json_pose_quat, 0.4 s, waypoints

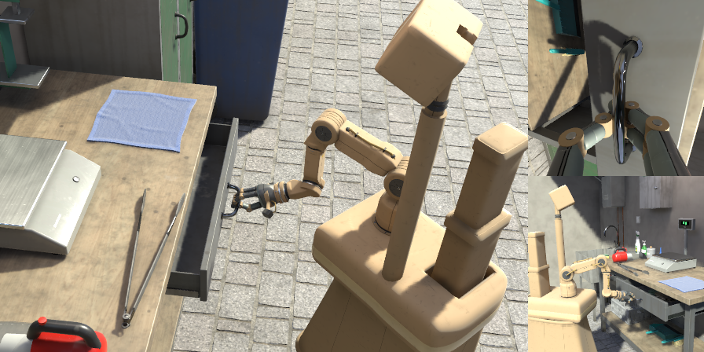R 430 247 45, 62 69 -38, 24 29 93, 0, tips 0 0 119, 10 -1 121, -10 -3 120. Camera -696 1176 1397, 56 -51 -65, -64 -77 6
{"arm": {"position": [0.430, 0.247, 0.045], "rotation": [0.202, 0.291, 0.778, 0.519], "gripper": 0.000, "thumb": [0.000, 0.000, 0.119], "index": [0.010, -0.001, 0.121], "middle": [-0.010, -0.003, 0.120]}}

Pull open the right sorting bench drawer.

{"arm": {"position": [0.370, 0.190, 0.044], "rotation": [0.143, 0.279, 0.849, 0.425], "thumb": [0.000, 0.023, 0.101], "index": [0.010, -0.020, 0.109], "middle": [-0.010, -0.020, 0.108]}}
